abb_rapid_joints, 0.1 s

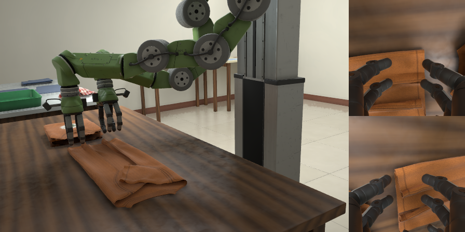R joints 7 -27 70 69 136 151 17, 436 -171 840, -2 30 -95, -17 94 30, 46, tips 18 -31 147, 18 31 147, -18 31 147, -18 -31 147. L joints -33 37 39 17 37 -114 164, 568 -120 836, 0 1 -100, 5 -100 -1, 46, tips 18 31 147, 18 -31 146, -18 -31 147, -18 31 147. Torso joints 661. Base. Camera 592 994 1156, -32 -92 -24, -94 34 -5
T_ROB_R: MoveAbsJ [7.4,-27.3,70.4,69.1,135.6,151.4,16.9], vmax, fine, tool0;
T_ROB_R: g_MoveTo 45.7;
T_ROB_R: Set_thumb [18.5,-30.6,146.8];
T_ROB_R: Set_index [18.4,31.0,147.0];
T_ROB_R: Set_middle [-18.4,30.9,146.9];
T_ROB_R: Set_ring [-18.4,-30.6,146.8];
T_ROB_L: MoveAbsJ [-33.4,37.2,38.7,17.4,37.0,-114.1,164.1], vmax, fine, tool0;
T_ROB_L: g_MoveTo 45.9;
T_ROB_L: Set_thumb [18.2,30.8,146.6];
T_ROB_L: Set_index [18.4,-31.1,146.5];
T_ROB_L: Set_middle [-18.4,-31.2,146.7];
T_ROB_L: Set_ring [-18.4,30.7,146.7];
Set_torso [661.2];
Set_base [0.0,0.0,0.0];

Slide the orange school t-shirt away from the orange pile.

T_ROB_R: g_MoveTo 45.8;
T_ROB_R: Set_thumb [18.5,-30.7,146.7];
T_ROB_R: Set_index [18.4,31.1,146.9];
T_ROB_R: Set_middle [-18.4,31.0,146.9];
T_ROB_R: Set_ring [-18.4,-30.8,146.8];
T_ROB_L: MoveAbsJ [-33.3,38.5,37.2,16.5,36.9,-112.9,165.7], vmax, fine, tool0;
T_ROB_L: g_MoveTo 46.3;
T_ROB_L: Set_thumb [18.2,30.8,146.5];
T_ROB_L: Set_index [18.4,-30.9,146.9];
T_ROB_L: Set_middle [-18.4,-31.0,147.1];
T_ROB_L: Set_ring [-18.4,30.6,146.7];
Set_base [0.0,0.1,0.0];
